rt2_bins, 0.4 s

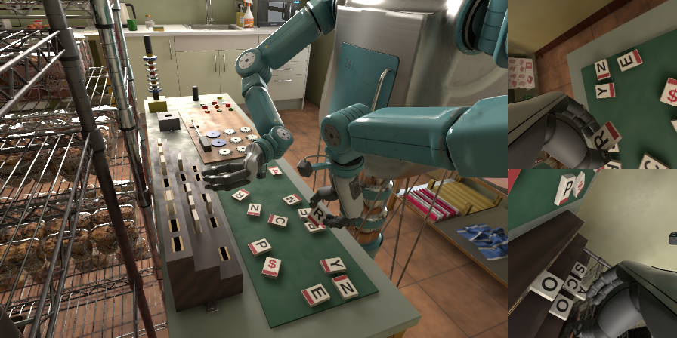R 504 38 144, 100 -6 -8, 8 98 17, 38, tips 15 20 125, 21 74 126, 4 73 125. L 286 163 90, 15 -58 -80, 51 -64 57, 28, tips 14 -23 125, 21 -67 126, 4 -66 126. Base. Camera 597 563 501, -30 -79 -53, -94 33 3

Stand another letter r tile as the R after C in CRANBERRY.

0 120 122 128 169 161 112 153 128 128 128 128 128 128 128 128 128 141 122 138 87 134 168 219 128 128 128 128 128 128 128 128 128 128 128 128
